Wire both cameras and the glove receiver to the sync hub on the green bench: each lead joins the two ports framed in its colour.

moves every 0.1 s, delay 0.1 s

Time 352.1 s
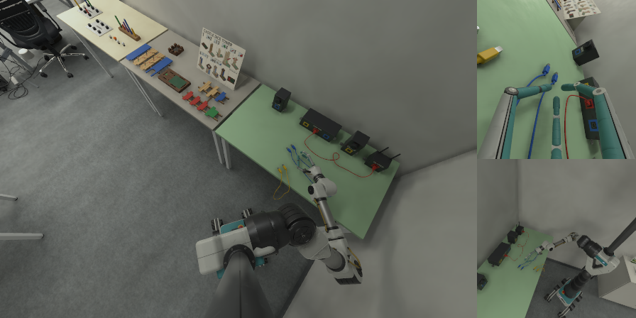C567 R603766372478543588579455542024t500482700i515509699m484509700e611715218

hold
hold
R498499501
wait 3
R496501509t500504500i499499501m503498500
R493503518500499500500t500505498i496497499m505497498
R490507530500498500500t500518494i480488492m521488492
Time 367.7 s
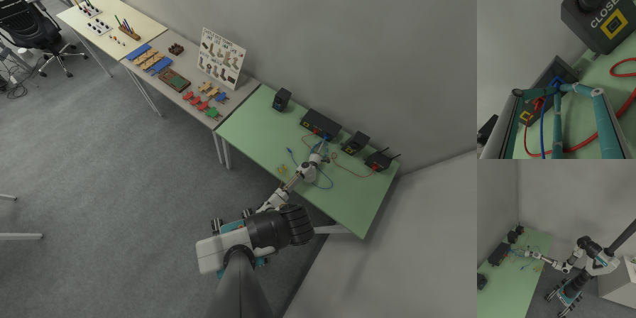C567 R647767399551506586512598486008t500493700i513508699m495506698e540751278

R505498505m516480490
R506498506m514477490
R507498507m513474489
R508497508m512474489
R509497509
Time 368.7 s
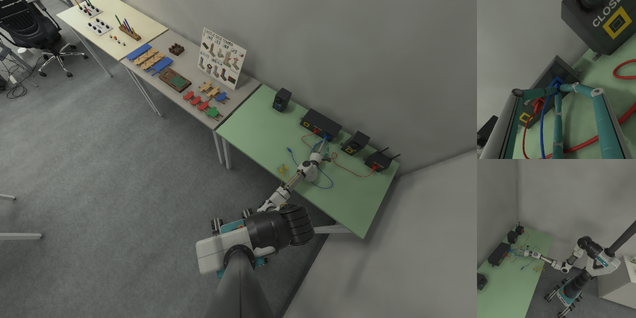C567 R650767402551506586512598486008t500494699i514508699m496507697e543750281

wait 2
R505498504
R503498502
R501498499
R499499497
R498499496
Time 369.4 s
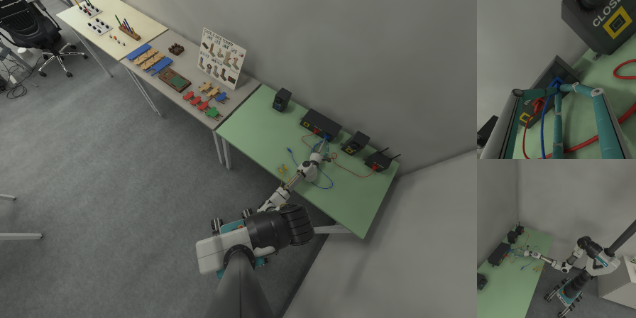C567 R649767401551506586512598486007t500495699i513508699m496507696e543750280

R498499496
Rt500512496
hold
hold
hold
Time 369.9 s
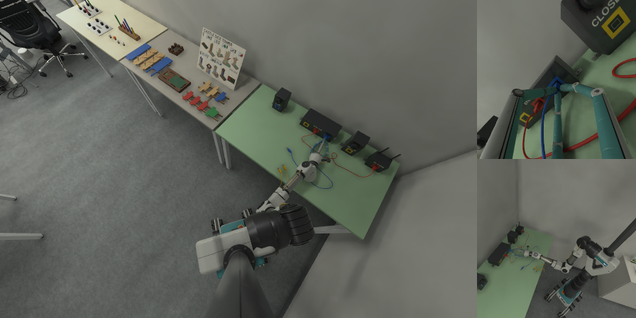C567 R647767400551506586512598486007t500494699i513508699m496506697e540750278

hold
R498498498t500489500m488502503
R499498499t500485500i502501500m484504503
Rt500484500m483505503
Rt500495500m488505502
R497499499t500502500m493504501
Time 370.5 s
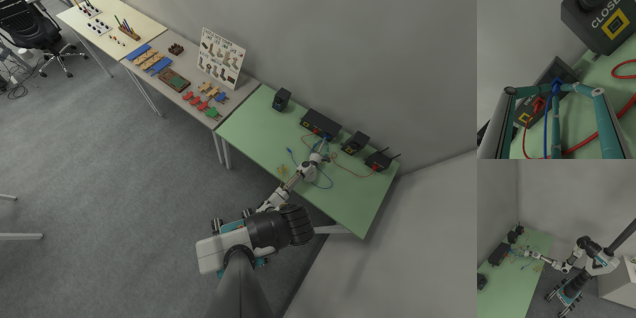C567 R647767400551506586512598486025t500479699i515508699m483507700e539750279

R497499498500500500500t500504500m496504501
R495499496m499503500
R495498494m500503500
R494497491498500497500m501503500
R494496490496499494500m502502500
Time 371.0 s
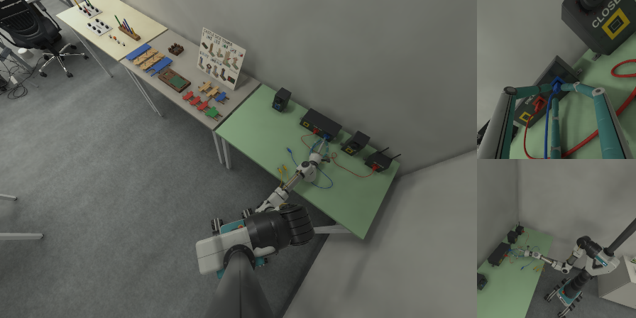C567 R646767399551506586512598486027t500481699i515509699m479509700e538750279

R493495487492499489500m503502500
R492493485489498485500
R491492484486498483500m502501499
R491491485485498482500m502501499
R491491487485498481500
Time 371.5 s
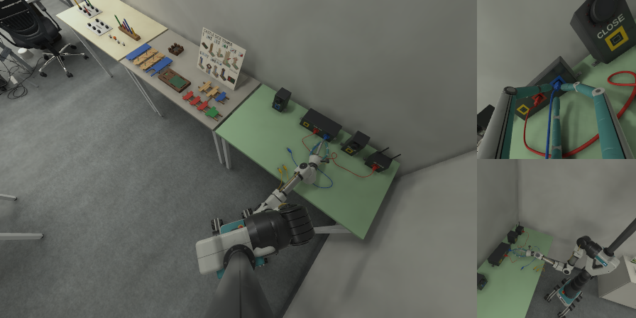C567 R644765395551509586526593475025t500481699i515509699m483510700e535751275

R492491488485497481500m501501500
R493491488485497481500
R494491488485497481500m500499500
R494492489485497482500
R494492490485496482500m500498500
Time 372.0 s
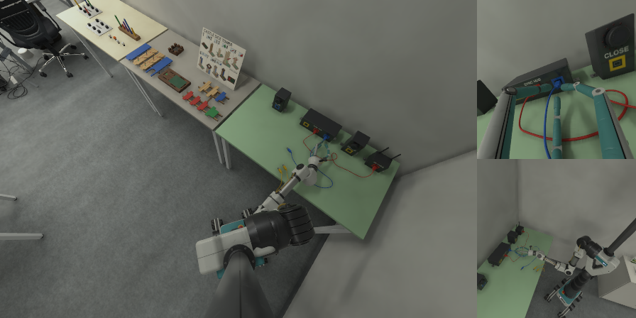C567 R641763390551514585550576458024t500481699i515509699m485511699e531751272

R494492491485496482500m500499500
R494492490485496482500
R494492490485496482500
R494492491485495482500
R494493491485495482500
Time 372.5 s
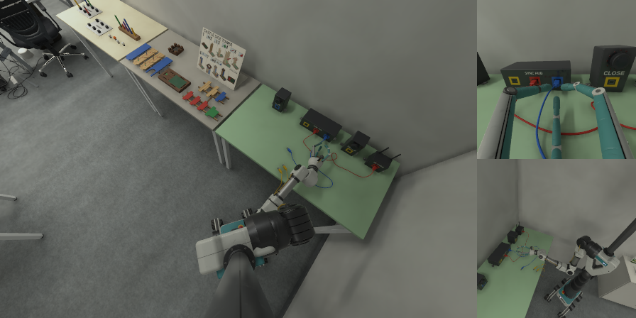C567 R639761386550519584569550447023t500481699i515509699m485509699e531751267

R495493491485494482500
R495493491485494482500
R495492491485494482500e515502480
R492491489487491484500e523502470
R488490485488488486500e533502457
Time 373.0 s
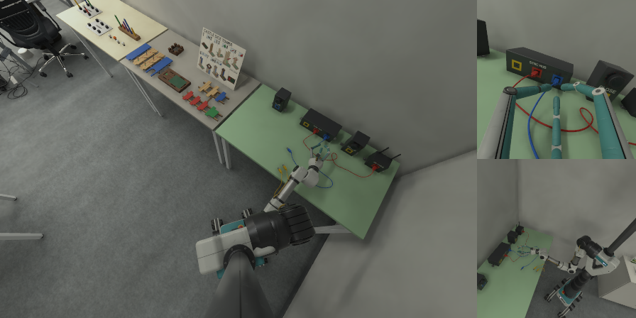C567 R637759383549525583582519446023t500481699i515509699m485509699e533752261

R482489482490484488500e542500445
R476491480491481489500e548495438
R471492480491479490500
R468494480492479490500
R466495481493479490500
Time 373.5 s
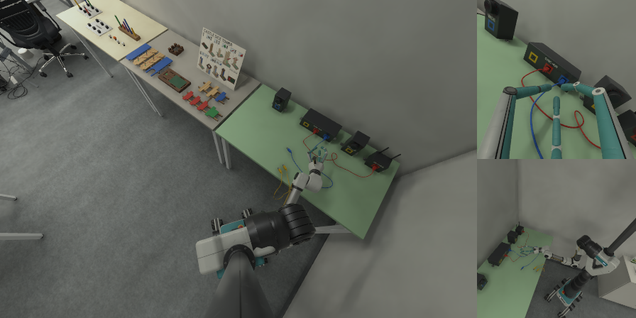C567 R629756377536530588593496463023t500481699i515509699m485509699e548751241

R466496482493479490500
R467498483493478490500
R467499484494478489500
R468502485495478489500
R468503487495479489500
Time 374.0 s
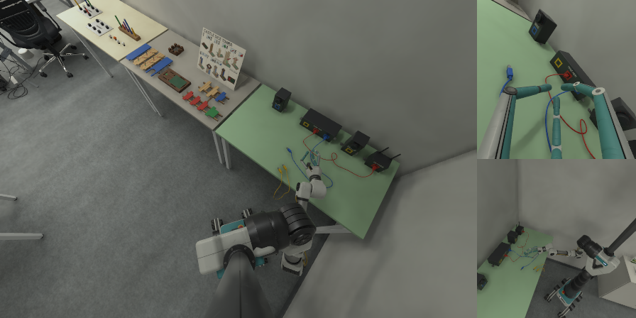C567 R614755370514535592598479493023t500481699i515509699m485509699e568742220

R470506489495479489500
R472508491496479489500
R474511494497478489500
R478514496497479489500
R482516499498481490500
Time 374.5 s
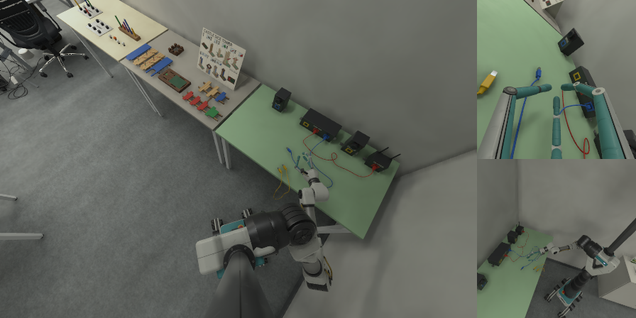C567 R601758366493540591591465522023t500481699i515509699m485509699e589727210

R487516501498484491500
R492513502499488494500
R496509503499492496500
R498505502
R499503501500498499500
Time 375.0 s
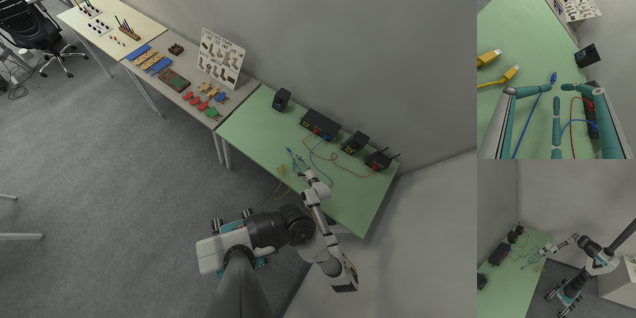C567 R595764366479544587579456542023t500481699i515509699m485509699e607715212

R498500501500499499500
hold
hold
R499499500
hold
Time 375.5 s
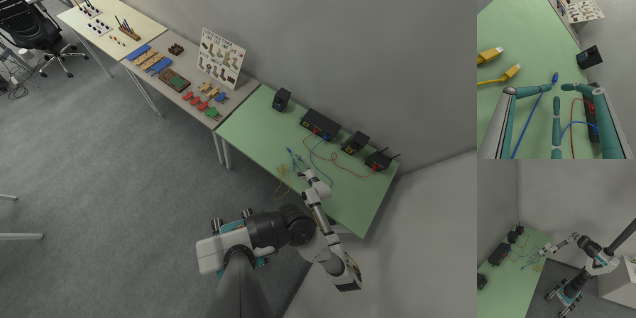C567 R594765366478544587578455543023t500481699i515509699m485509699e608714213

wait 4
R498499501
R498500501
hold
hold
hold
R497500509t500502500i498499500m502499500
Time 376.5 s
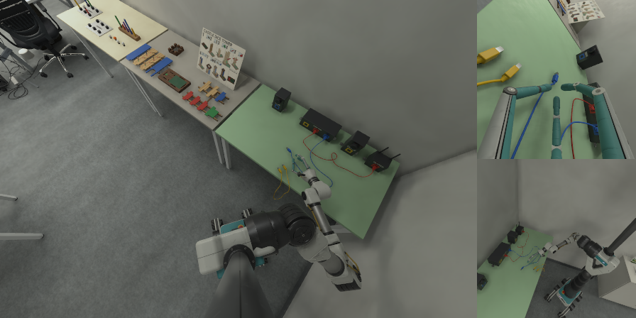C567 R594766366478544587578455543023t500481699i515509699m485509699e608714213

R494502518500499500500t500504500i497498500m504498500
R491506529500498500500t500504500m503498500
R490511535500497500500t500508497i488493496m511494496
R491513533500497500500t500501500i499500500m500499500
R493514525t500506498i491495497m508495497
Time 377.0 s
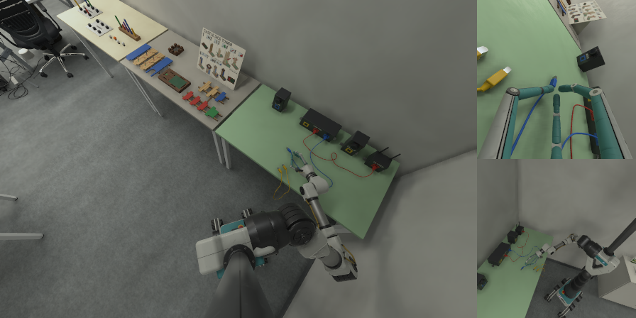C567 R592768375476544586577455545006t500489697i507504698m493505697e609718221

R495513516500498500500t500497502i505503502m495503502
R496511508
R498509504
R499508502
R499506501
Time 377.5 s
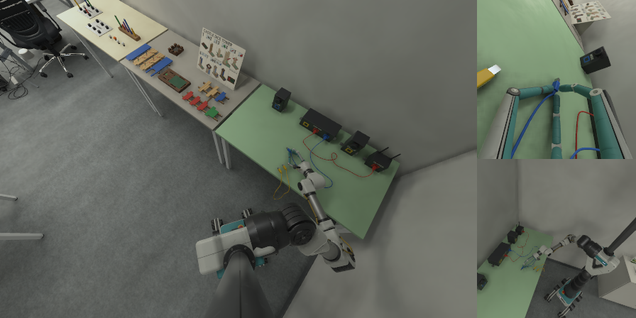C567 R590773381474544586576455546014t500486699i511506699m488507699e610721228

R499504500
Rm499499501
R499503499
Rm498498501
hold
Rt500498501m497498501
hold
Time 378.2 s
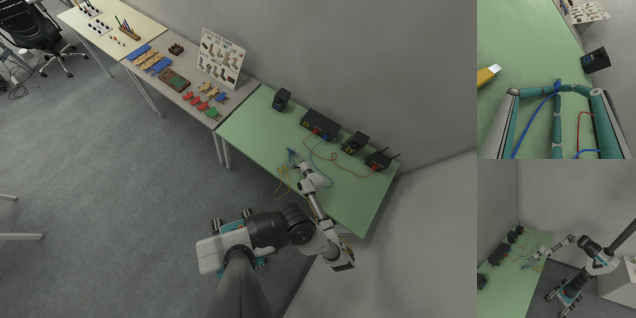C567 R590774381474543586576455546013t500487699i511507699m490508700e611722230

Rm496498500
Rt500497501
Rt500504500i496498500m503495500
R500504500m503497500
Rt500505500i496498500m503496500
Rt500501499i496498498m501497499
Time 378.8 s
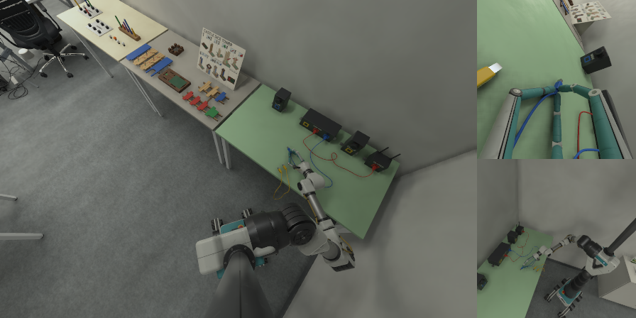C567 R590774381473543586576455546008t500491699i510506700m492507700e611721230

Rt500506498i490494496m508493497
Rt500510496i486492494m512491494
Rm512491495
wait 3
Rt500508498i503502499m507494497
hold
hold
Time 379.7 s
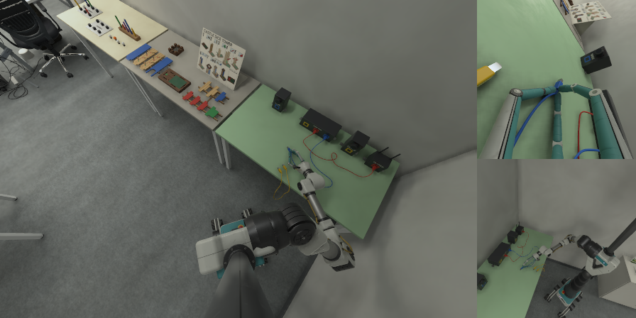C567 R590775382473543586576455546007t500493699i511507699m494507699e611721230

Rt500504499i504502501m506492497
Rm506491497
Ri501500501
hold
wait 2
R499497499i499500500
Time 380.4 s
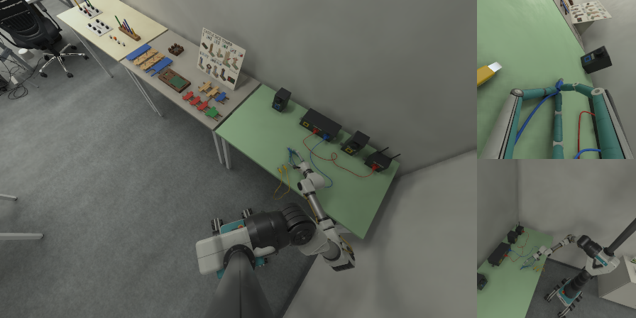C567 R590775381473544586576455546009t500493699i514508700m495508699e611721230

R499492499
R499481499
R499472500t500505498
R499470500
R498476500m505492497
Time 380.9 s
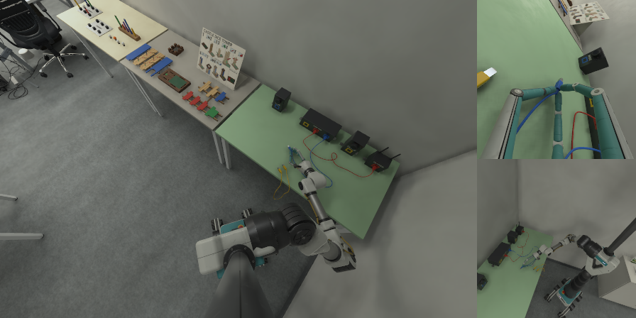C567 R590769381474544586576455546009t500492699i514508700m495508699e611721228

R499483500
R498490500
R499494500
hold
hold
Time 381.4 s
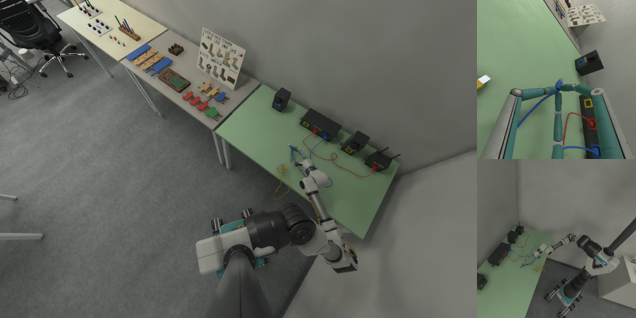C567 R590764381474544586576455546009t500492699i514508700m495508699e612720228

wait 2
B501501499
B505504496
B511509492
B517515487
B523520482
